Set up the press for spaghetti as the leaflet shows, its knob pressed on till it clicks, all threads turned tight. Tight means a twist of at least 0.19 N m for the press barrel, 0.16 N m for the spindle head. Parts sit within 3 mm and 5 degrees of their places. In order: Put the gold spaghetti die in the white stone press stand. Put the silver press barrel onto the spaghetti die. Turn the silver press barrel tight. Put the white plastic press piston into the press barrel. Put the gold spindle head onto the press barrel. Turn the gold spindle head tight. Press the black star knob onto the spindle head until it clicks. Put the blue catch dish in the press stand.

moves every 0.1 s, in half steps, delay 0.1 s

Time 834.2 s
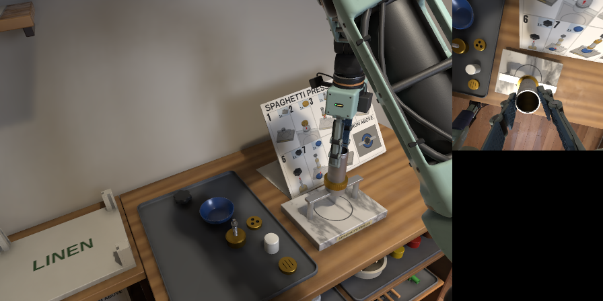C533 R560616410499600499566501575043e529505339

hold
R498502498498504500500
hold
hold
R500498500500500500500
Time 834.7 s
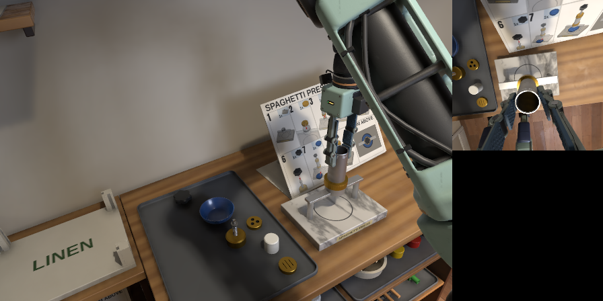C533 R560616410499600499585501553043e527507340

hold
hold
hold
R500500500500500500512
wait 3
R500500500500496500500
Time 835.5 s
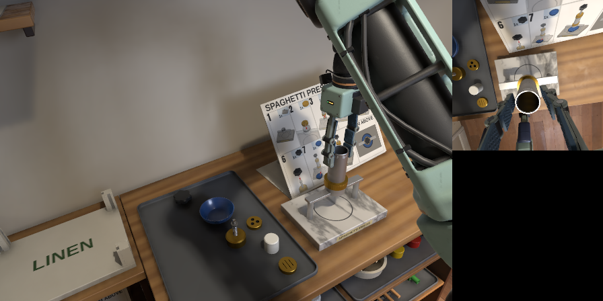C533 R560616410499600499585501553055e527507340

R500502498500460502500
R498502498500416502500
R500500498500394500500
R500500500502390500500
R500500500502390502500
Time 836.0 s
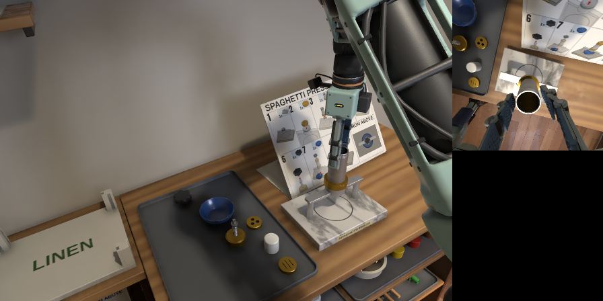C533 R560617410499600498538502593055e534503339

R502500500500390502500
R500498502500390500500
R500500502502388500500
R500500500502392502500
R500500498500388502500
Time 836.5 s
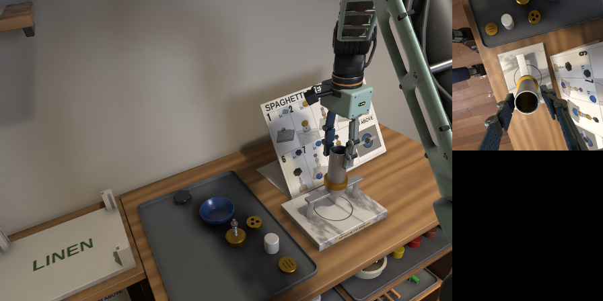C533 R560617410499600499448501585055e541500338

R500498500500390500500
R500500500502390500500
R500500500502390502500
R500500500500390502500
R500500502500388500500
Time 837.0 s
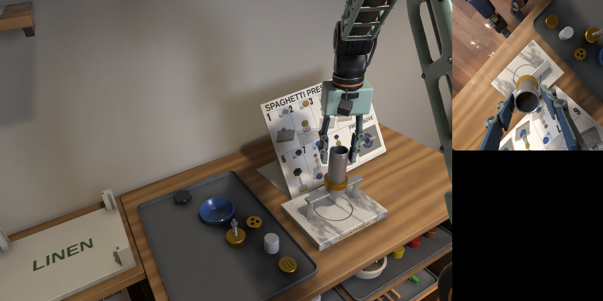C533 R560617410499600499400499498055e550498338

R500500500500390500500
R500500500500390500500e520498499
R502500500502392502500
R500500500502388502500
R502500500500390500500
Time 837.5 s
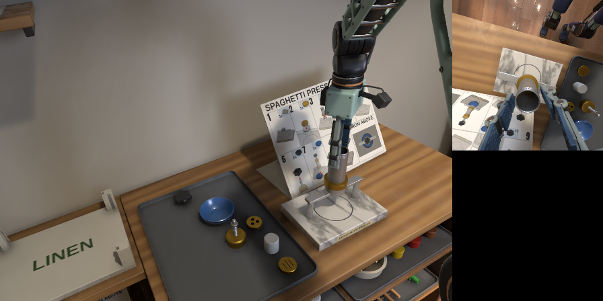C533 R560617410499600499452498412055e557497338

R500500500500388500500
R500500500500392500500
R500500500502428500500
R500500500502472500500
R500500500500494500500
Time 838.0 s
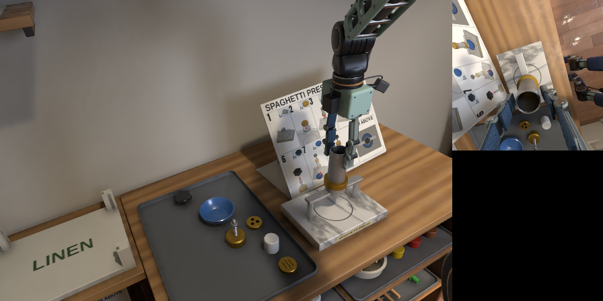C533 R560617410499600499542499409055e563497338

R500500500500500500479
hold
hold
hold
hold
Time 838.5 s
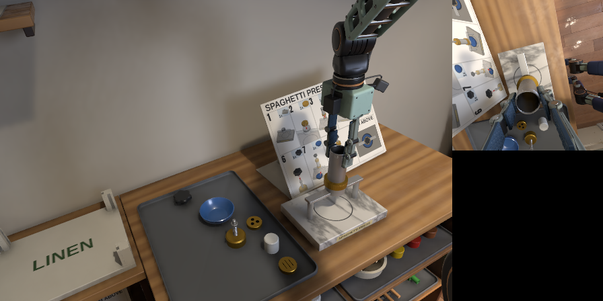C533 R560617410499600499544499410043e564497337

hold
R498500500500504500500
R498500500500538500500
R498500500498582500500
R498500500498606500500
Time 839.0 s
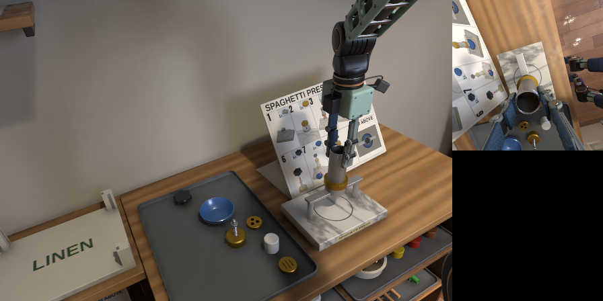C533 R560617410499600499525499403043e562497337

R498500500498608500500
R498500502498612500500
R498500502498612500500
R498500502498612500500
R498500502498612500500e466504502
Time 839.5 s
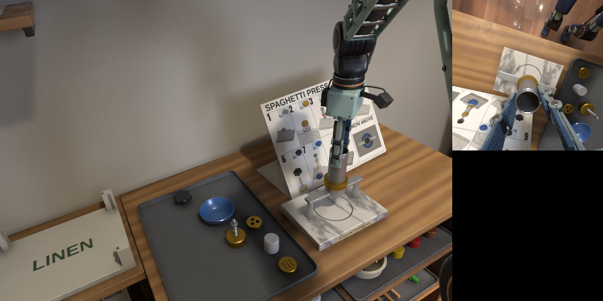C533 R560617410499600499438499422043e556497338

R498500502500614500500
R498500502500610500500
R498500502500612500500
R498500502500612500500
R498500502498612500500
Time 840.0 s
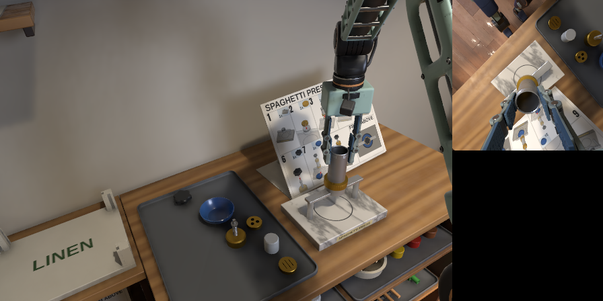C533 R560617410499600499401499515043e548498338

R498500502498612500500
R498500502500612498500
R498500500500612498500
R500500500498610500500
R500500500498612500500e460518506
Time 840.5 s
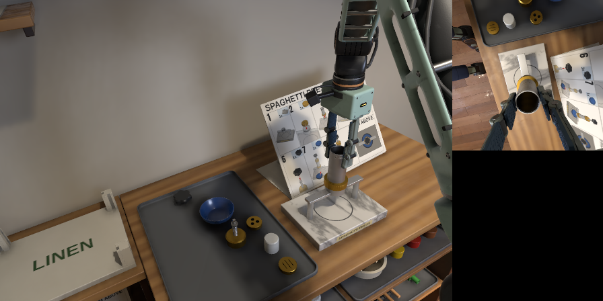C533 R560617410499600499463500593043e540500338

R498500500498610498500
R498500500496610498500
R498500500496612500500
R498500498498608500500
R498500498498574500500
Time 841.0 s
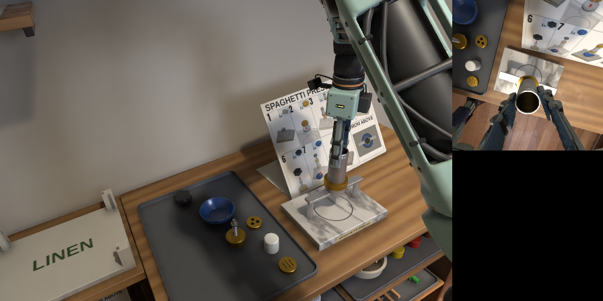C533 R560617410499600499570501572043e528506340

R498500498498530500500
hold
hold
R498500498498500500512
hold
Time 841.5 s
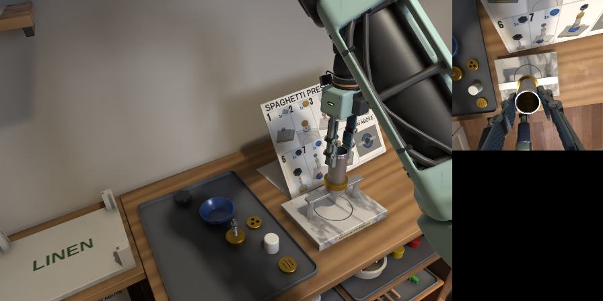C533 R560617410499600499585501553043e527507340

hold
R500500500500498500500
R502500500500482500500
R502500500500440502500
R502500500502404502500
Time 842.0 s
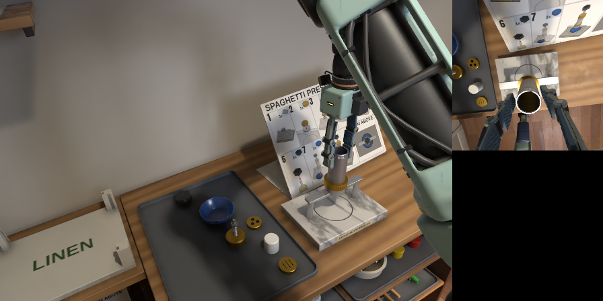C533 R560617410499600498578502562055e529506340

R500498500502388502500
R500498500502390500500
R500500502502388500500
R502500500500390500500
R500500500500390500500
